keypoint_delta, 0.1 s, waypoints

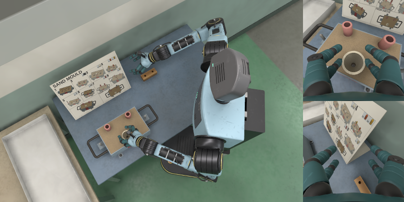R -107 1242 684, -79 61 -2, -2 0 100, 72, tips 19 -44 131, 19 44 131, -19 44 131, -19 -44 131. L -147 1315 287, -65 63 43, 55 0 83, 48, tips 18 32 131, 19 -32 131, -19 -33 131, -19 33 131. Base. Camera 2324, 0 94 35, 100 0 0

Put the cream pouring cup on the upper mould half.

R501499501501500494499501503t500500500i500500500m500499500r500500500 L500503500497500496502500504t500500500i500500500m500515497r500484497 B500500500
